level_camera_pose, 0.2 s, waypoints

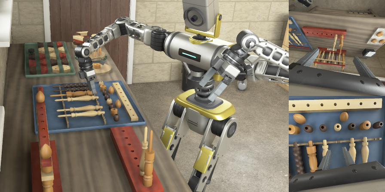R -217 824 1784, 24 97 -1, 42 -12 -90, 36. L 247 522 1182, -53 85 -6, 11 0 -99, 110. Base. Camera 918, 3 43 90, 100 -6 0
R446706696524597499542488410036 L562630545447585494511500401110 B500500500

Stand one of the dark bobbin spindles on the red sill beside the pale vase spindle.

R433706724542590512532497405036 L562630545448585494511500401110 B501500500
